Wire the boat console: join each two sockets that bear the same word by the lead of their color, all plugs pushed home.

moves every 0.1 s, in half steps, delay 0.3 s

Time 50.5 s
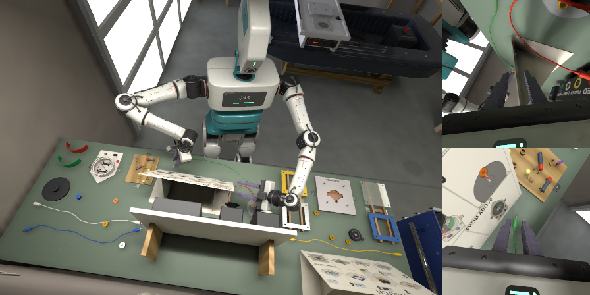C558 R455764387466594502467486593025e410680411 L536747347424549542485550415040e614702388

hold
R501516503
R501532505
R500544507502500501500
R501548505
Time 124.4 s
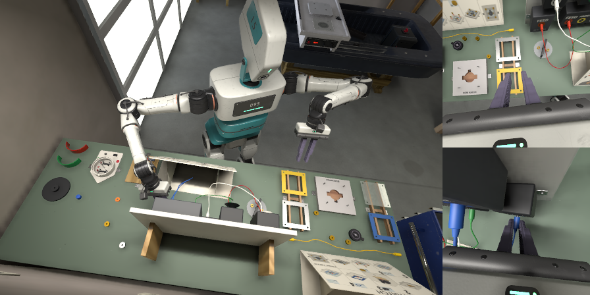C558 R453762322526591467406531511013e409691413 L606710366497590457400499505025e668662436

R492502460
hold
hold
R492500455
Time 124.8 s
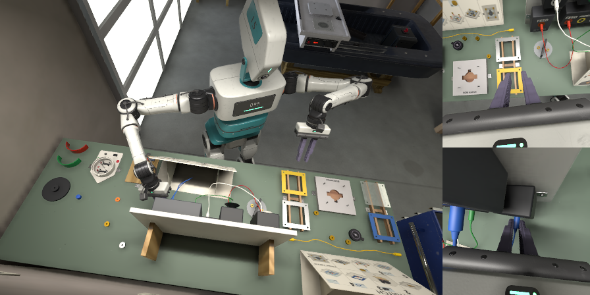C558 R453762322526591467406531511013e409691413 L606710367497590457400499505025e668662436

R491500450
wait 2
R493500461490504501500
R495502474492504502500
R497502486e499508513
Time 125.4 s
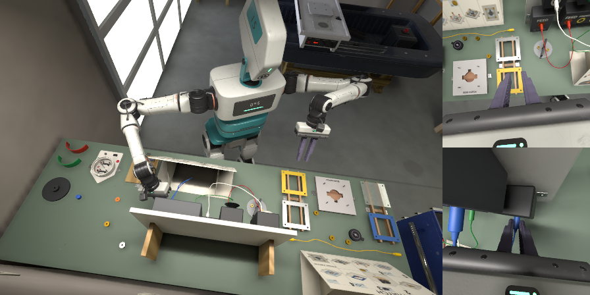C558 R453762322526591468406531511013e409691412 L606710367497590457400499505025e668662436

R498502496495502501512
R498500499
hold
hold
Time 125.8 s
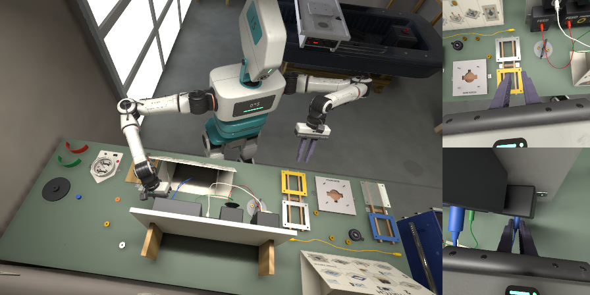C558 R453762322525591466405531511013e409692414 L606710366497590457400499505025e668662436

hold
hold
hold
hold
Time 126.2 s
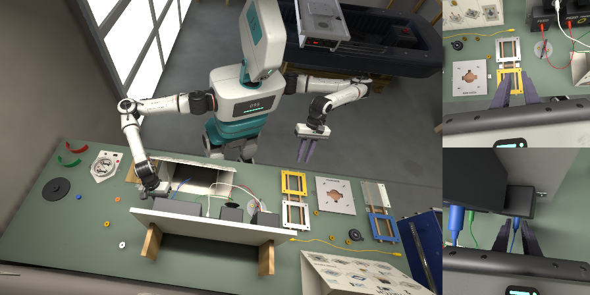C558 R453762322525590465405531511025e409692415 L606710365497590457400499505025e668662436

R497492501 L503502499
R495482504 L506504501500502500500
R491468511496500502500 L513506501500506500500
R486456515493502503500 L518510501500508500500
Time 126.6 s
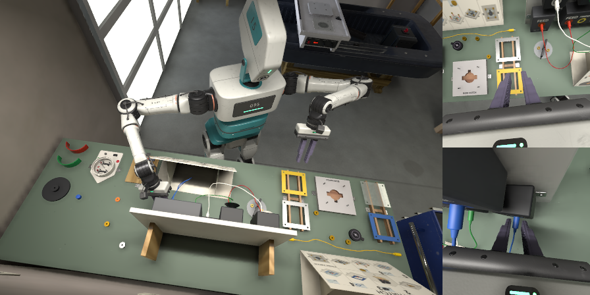C558 R453761322525590465405531511025e409692415 L606711365497590457400500505025e668662436

R481440519492502505500 L529516502503510499500
R479430520492500505500e502516532 L543524503503514499500
R480434518493500508500 L561534504503522499500
R482442517491500511500 L577542504503528499500
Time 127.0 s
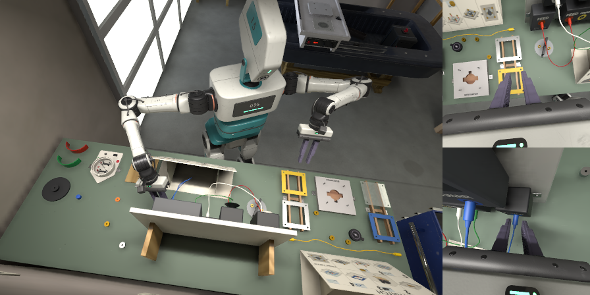C558 R450751325523589461405529511025e409693422 L610713366495591458401500511025e671666440

R484452514491498511500 L587546503503532499500
R488460512491498511500 L591548504504534498500
R491462511491498511500 L593548505504534498500
R492460509489496510500e503512514 L591548504504534498500
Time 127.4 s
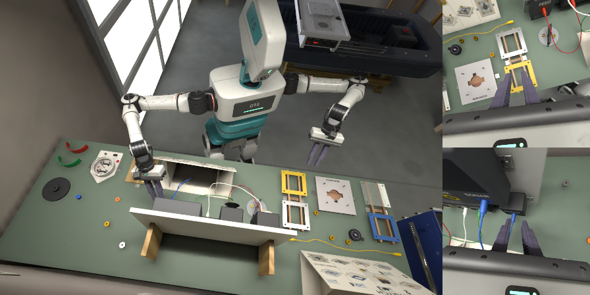C558 R446738329517588455403523509025e409695428 L626722367487592462405499531025e676675453

R492460509489496510500 L593548505504536498500
R493458508489496510500 L593548505504536498500
R495454509490494508500 L593550505505534496500
R495450509490494508500 L591548504505534496500e498504480
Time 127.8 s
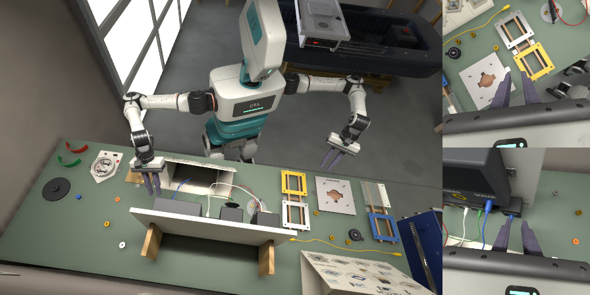C558 R444729331511585448401516505025e409697431 L646732368478593470416498555025e677681461

R495444509490494508500 L592548502505536496500e497500475
R495440509490494508500 L595546501503536495500e497508463
R497438505491496506500 L596546504505534496500e493514454
R498440503491496506500 L591546504506532494500e489510442
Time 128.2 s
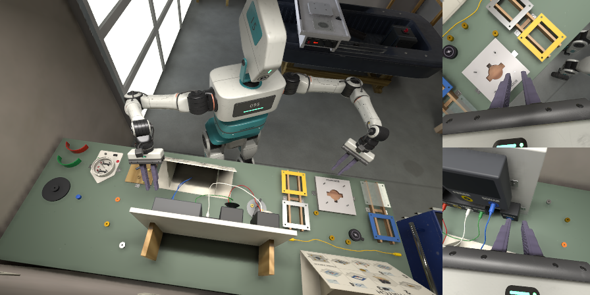C558 R442718333508581442400509499025e410698433 L667743369473594480434497575025e677683458

R496452502492496505500 L570536500503526495500
R498468503496498502500 L547522500502518497500
R499484502 L523510500
R500496500499500502500 L507504500500502496500
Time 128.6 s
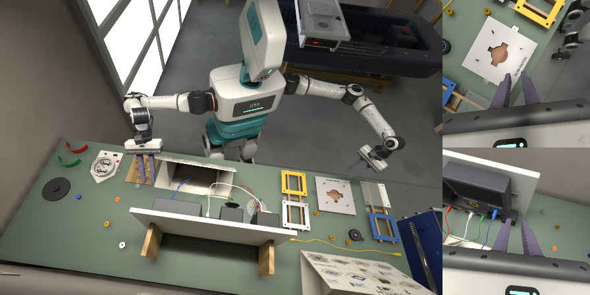C558 R442705334506577437400504496025e409697431 L686753370471595490453495588025e675685446

hold
hold
L500500500500500500500 B500500499
B500500493
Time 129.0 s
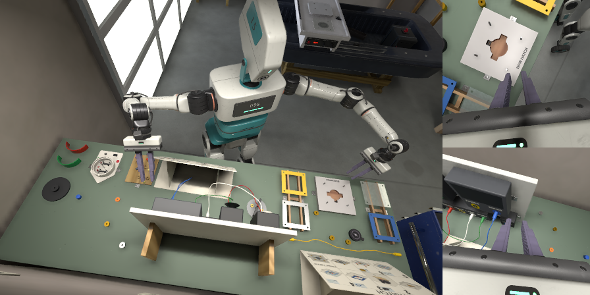C558 R442703334505577436400503495025e409697430 L689754371472596491456496590025e675686444

B500500482
B500500469
R497500501 L498498496 B500500457
B500500447
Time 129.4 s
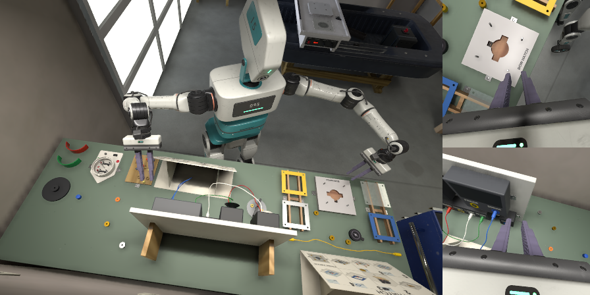C558 R439703337504577436400503498025e409697433 L687754367472596492459496591025e674686440

R497500501 B500500438
L500500500 B500500432
R499500502 B500500428
B500500426
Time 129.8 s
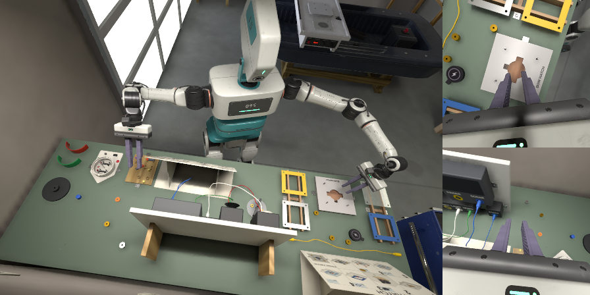C558 R421703354494577436401503514025e407697454 L671754344471596497474495596025e670686419

L500500500 B500500426
B500500429
B500500435
B500500442
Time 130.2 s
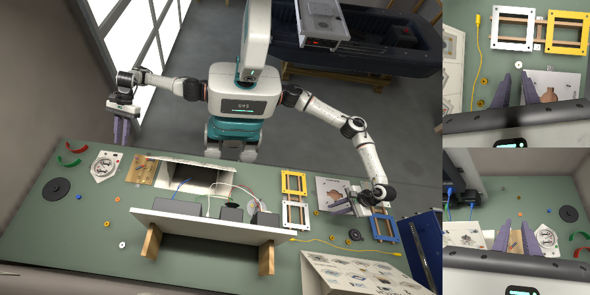C558 R401703384479577439407503536025e410697484 L642754317471596503496495600025e658686390

B500500451
R501500498 B500500462
L502500501 B500500475
R501500498 B500500488
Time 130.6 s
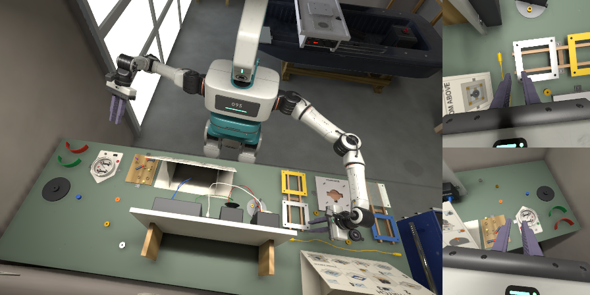C558 R390703410469576444415503552025e417697507 L615754301472596509514495599025e644686369

R502500497 L504500500
hold
hold
hold
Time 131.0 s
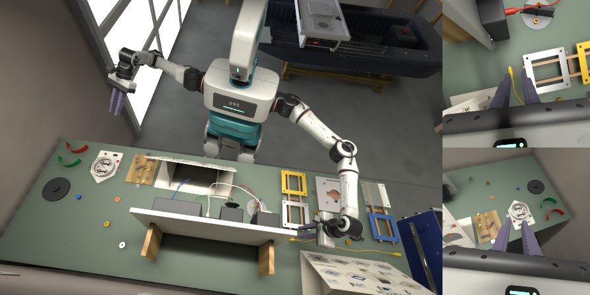C558 R388703417466577445417503556025e419697513 L607754297473596510519495598025e640686365

L498502499
L496510495503498502500
L491522492507496504500
L489532491509494505500
L487538490509494505500
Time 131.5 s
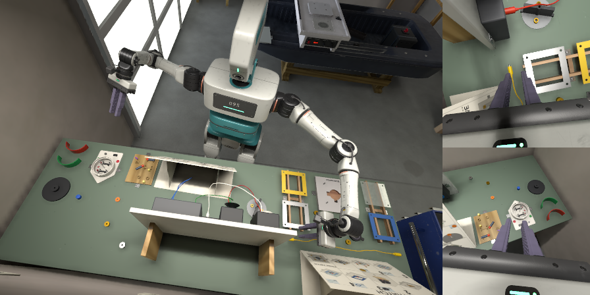C558 R388703417466577445417503556025e419697513 L607755297472595510518495598025e639686364

L489544491508494507500
L489548491506494506500
L491554492505496503500
L492554493503498502500
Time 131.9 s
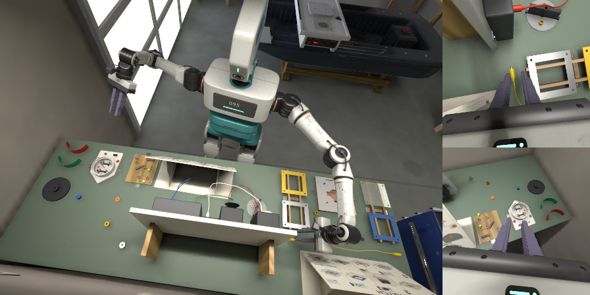C558 R388703417466577445417503556025e419697513 L605763295467593515514489598025e631691359

L498540496502498501500
L501524498
L501512498
L501506498
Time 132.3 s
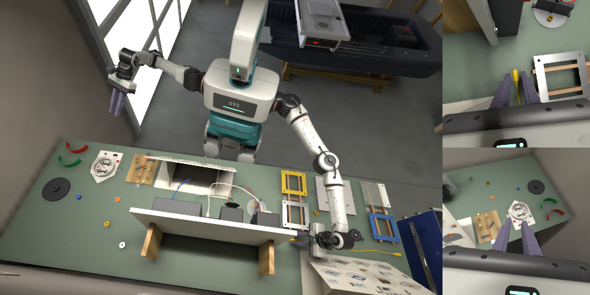C558 R388703417466577445417503556025e419697513 L603774294464592518512486598025e623697356

hold
hold
L500502500500500500475
hold
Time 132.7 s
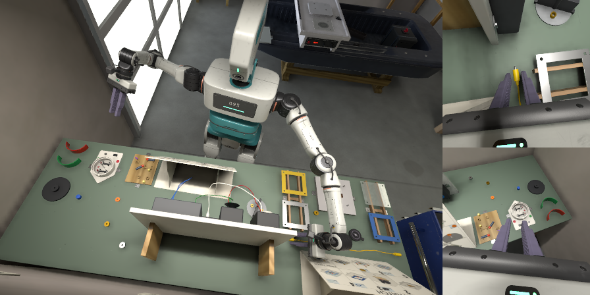C558 R388703417466577445417503556025e419697513 L603775294464592517512486598025e622698355

hold
hold
hold
hold
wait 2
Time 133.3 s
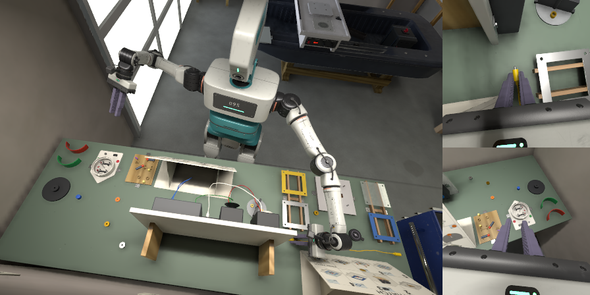C558 R388703417466577445417503556025e419697513 L604775294464592517512486598013e622698355

L499478486502474508500
L500452469503448518500
L501420463502438524500
L499396462501438526500
L499384462500440528500
